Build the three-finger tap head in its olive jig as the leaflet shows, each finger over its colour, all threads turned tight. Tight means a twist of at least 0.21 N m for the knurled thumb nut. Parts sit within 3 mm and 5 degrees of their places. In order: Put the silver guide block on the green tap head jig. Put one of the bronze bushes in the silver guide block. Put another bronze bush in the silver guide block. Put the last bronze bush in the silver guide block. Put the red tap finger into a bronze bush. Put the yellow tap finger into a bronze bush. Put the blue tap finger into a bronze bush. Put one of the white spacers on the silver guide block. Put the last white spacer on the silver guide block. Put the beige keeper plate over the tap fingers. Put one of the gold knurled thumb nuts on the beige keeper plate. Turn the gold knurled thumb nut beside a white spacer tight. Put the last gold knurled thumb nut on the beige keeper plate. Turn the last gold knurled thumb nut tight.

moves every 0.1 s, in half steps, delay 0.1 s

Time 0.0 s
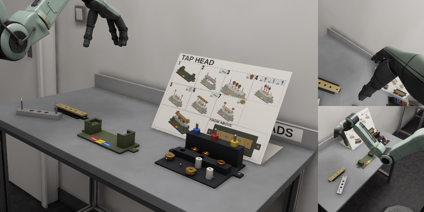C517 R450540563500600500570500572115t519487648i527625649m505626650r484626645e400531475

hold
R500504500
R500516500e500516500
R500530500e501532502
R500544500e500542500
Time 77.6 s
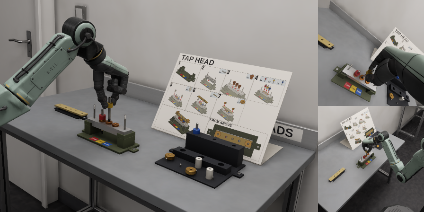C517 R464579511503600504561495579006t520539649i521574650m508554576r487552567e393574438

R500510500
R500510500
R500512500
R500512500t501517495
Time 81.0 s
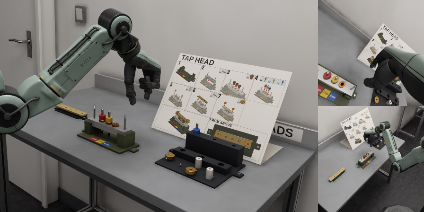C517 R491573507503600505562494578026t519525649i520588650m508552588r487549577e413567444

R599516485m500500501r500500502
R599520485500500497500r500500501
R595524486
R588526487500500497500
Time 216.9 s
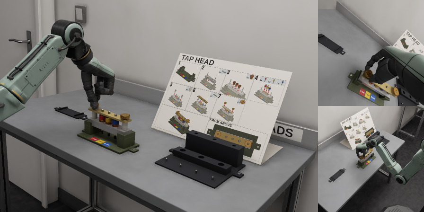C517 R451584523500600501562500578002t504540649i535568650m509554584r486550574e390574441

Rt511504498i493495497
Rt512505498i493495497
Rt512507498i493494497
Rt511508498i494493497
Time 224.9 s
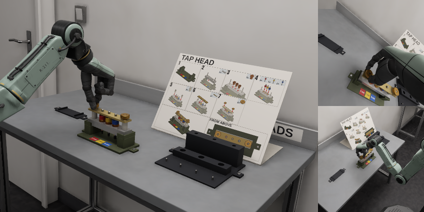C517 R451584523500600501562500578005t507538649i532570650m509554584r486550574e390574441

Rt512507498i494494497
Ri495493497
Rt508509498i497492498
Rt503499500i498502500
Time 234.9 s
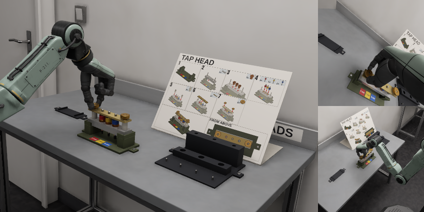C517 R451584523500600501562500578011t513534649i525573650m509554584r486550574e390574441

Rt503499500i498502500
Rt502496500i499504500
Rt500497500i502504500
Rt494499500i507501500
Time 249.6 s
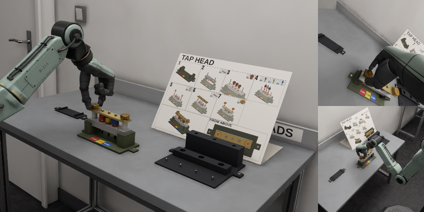C517 R451585523500600501562500578018t518529648i521579650m509554585r487550574e390574441

Rt501499501i500504501
Rt500489502i499514502m500501500
Rt501476502i499528502m500500501
Rt500465499i499532499m500499502
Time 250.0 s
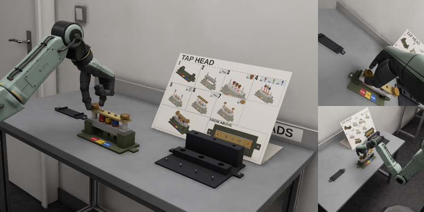C517 R451585523500600501562500578020t519530650i520583651m508553587r487549579e390574441

Rt501472498i500527496
Rt500480496i500516496
hold
hold
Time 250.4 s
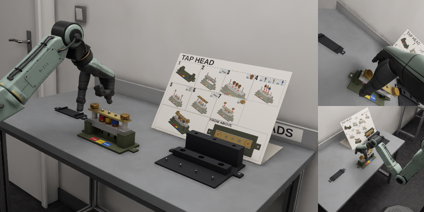C517 R451585523500600501562500578076t520492649i519622649m508553589r487549579e390574441

hold
Rt500502501
R500502500500494500500t500508501i500496501
R500502500500488500500t500512501i500493502
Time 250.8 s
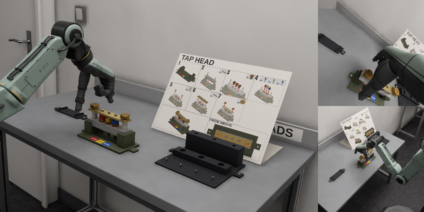C517 R451585523500600501562500579082t520488648i519625648m508553589r487549579e390574441

R500502500500486500500t500511500i500491501
R500502500500486500500t500508500i500490500
R502502499500486500500t500504499i500490500
R500502500500486500500t500503499i500490500
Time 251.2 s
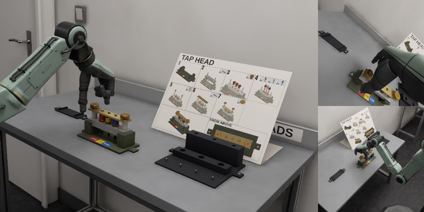C517 R451585523500600500553500585061t520502649i519612650m508553589r487549579e390574441

R500502500500486500500t500506499i500490498
R500502500500488500500t500508499i500490492
R500502500500488500500t500509495i501490487
R500502500500486500500t500510488i502491484
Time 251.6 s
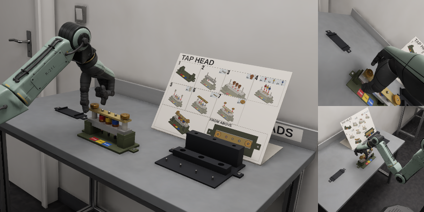C517 R451586523500600500545500589049t520508648i519599647m508553589r487549579e392574441

R500502500500486500500t501511483i502491489
R500502500500486500500t502509485i501497494
R502502499500486500500i501497499
R500502500500486500500t501504497i501497500
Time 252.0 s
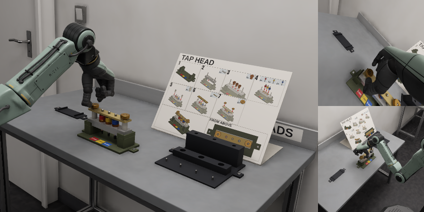C517 R451586523500600500534500594028t522523630i522588630m508553589r487549579e393574441

R500502500500488500500i500497500
R500502500500488500500
R500502500500486500500t500502500
R500502500500486500500i500498499
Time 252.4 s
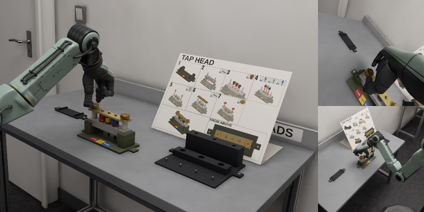C517 R451587523500600500524500597024t522526629i522585631m508553589r487549579e394573442

R500502500500486500500i500500499
R502502499500486500500i500501500
R500502500500486500500
R500502500500488500500
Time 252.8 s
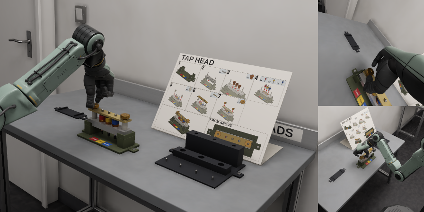C517 R451587523500600500513500599022t522527629i522585630m508553589r487549579e396573443

R500502500500488500500
R500502500500488500500
R500500500500492500500
hold
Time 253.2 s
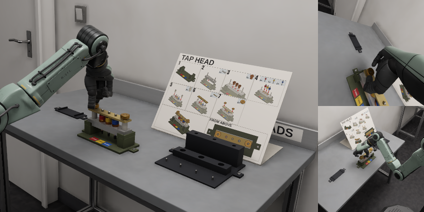C517 R451588523500600500504500600023t522527629i522585630m508553589r487549579e398572443

hold
hold
R499502498498500501500t500503500i500497500
Rt500507500i501493500
R500500500t500510500i501490500
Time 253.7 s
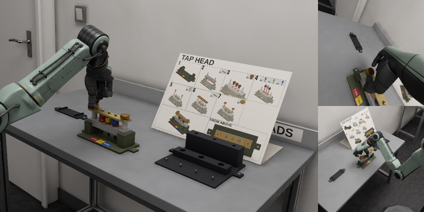C517 R451588523500600500504500600020t522529629i523584630m508553589r487549579e398572444

Rt500504500i500499500
Rt500500499i500498499m500500499r500500499
Rt501503497i501496497m500500496r500500496
Rt501509496i502489496
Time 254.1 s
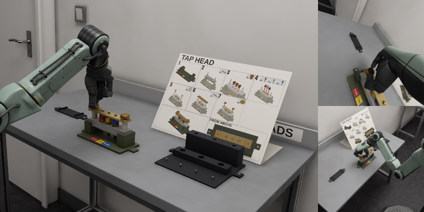C517 R451588523500600500504500600012t522535628i523578630m508553589r487549579e398572444

Rt501510497m500500496r500500497
Rt501511496i502490497m500500496r500500497
Rt501512496m500500496r500500497
Rt501508497i501493497m500500496r500501497
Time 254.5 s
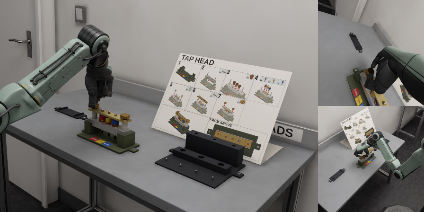C517 R451587523500600500504500600010t522535629i524576630m508553583r487549574e398572444

Rt501509496i501492496m500500496r500501497
R498502501500502500500t501511496i501490496m500500496r500501497
R500502500500512500500t501511495r500501497
R500502500500524500500m500501498r500501497
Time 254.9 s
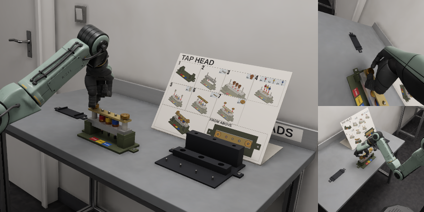C517 R451587523500600500504500600010t522535629i524576630m508553578r487550570e398572444

R500502500500530500500i502489495m500501498r500501498
R500502500500532500500
R502502499502532499500
R502502499502532499500
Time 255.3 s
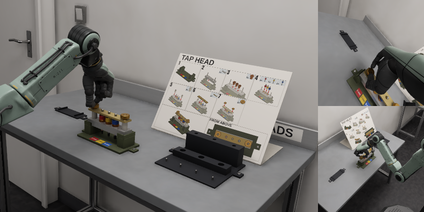C517 R451587523500600500527500596010t519536629i524576630m508554576r486551568e394573442

R502502499500532500500
R502502499500532500500
R502502499500532500500t505511495
R502502499500532500500
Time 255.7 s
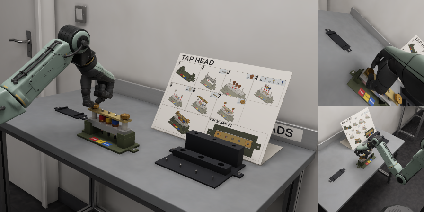C517 R451587522500600500546500589010t519536629i524576630m508554576r486551568e391574440

R502502499500532500500
R502502499500532500500
R500502497500532500500
R500502497500532500500t507511495
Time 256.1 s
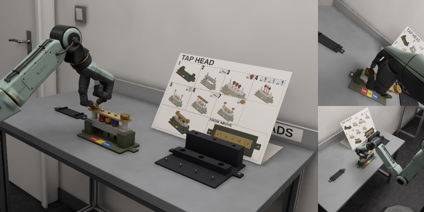C517 R451587522500600500567500574010t518536629i524576630m508554576r486551568e388575440

R500502497500532500500
R500502497500532500500
R502502496500520500500
hold
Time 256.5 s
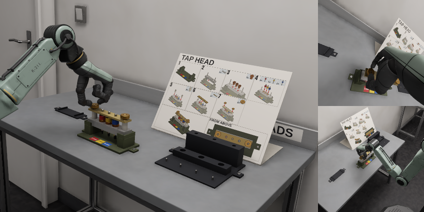C517 R451587522500600501582500558010t519536629i524576630m508554576r486551568e387575441

hold
Rt504506498i501495498
R502504499t499500500i500499500
Rt500499500i500501500
R500500497
R502482496t500498500i499502500
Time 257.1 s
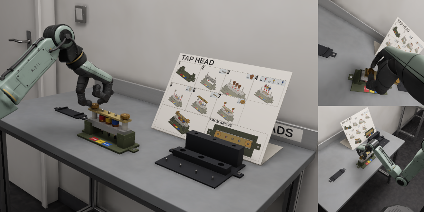C517 R451587522500600501582500557011t519535629i525576630m508554576r486551568e387575441

R505460493t500498500i499502500m500500501r500500501
R517446473t501495500i499505500m500499505r500498504
R530444449498498501500t502492502i499508500m500499507r500497507
R540452430498496501500t502491501i498510500m500500507r500498508
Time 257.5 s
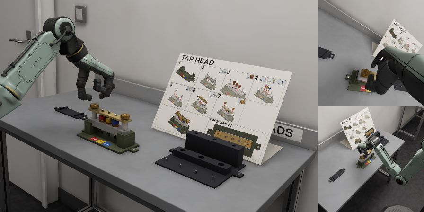C517 R452582521500600501583500556014t519533629i524578630m508554576r486551568e389574443

R544464424500496500500t498490506i497511506m500500507r500499507
R540472430499496498500t497492508i497509509m500500506
R534478438497496500500t499495507m500500505r500500503
R527482451t499498503i499502504
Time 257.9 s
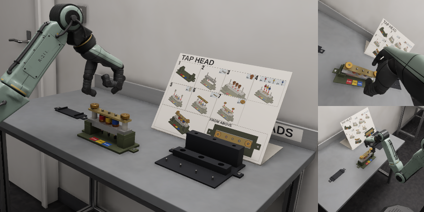C517 R462572504500600501581499559034t518520635i521593636m508553587r487548578e394574440

R522486466500498500500t500499501
R512492483t500499501
Rt502499501
hold
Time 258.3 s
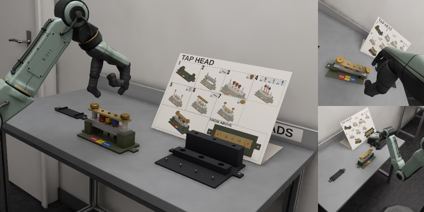C517 R466569496500600501580500560038t518517638i520595640m508553589r487548580e397573439

hold
hold
hold
hold
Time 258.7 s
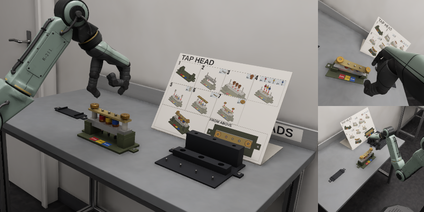C517 R466568496500600500580500560038t520517639i520595640m508553589r487548580e397573439

hold
hold
hold
hold
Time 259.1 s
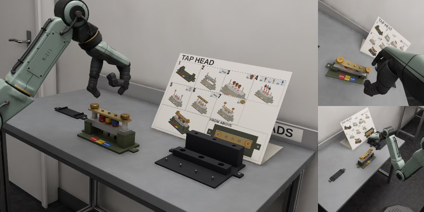C517 R466568496500600500580500560038t520517639i520595640m508553589r487548580e397573439

hold
hold
hold
hold
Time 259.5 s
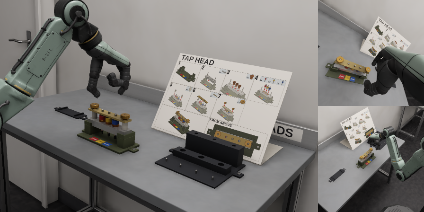C517 R466568496500600500580500560038t520517639i520595640m508553589r487548580e397573439

done
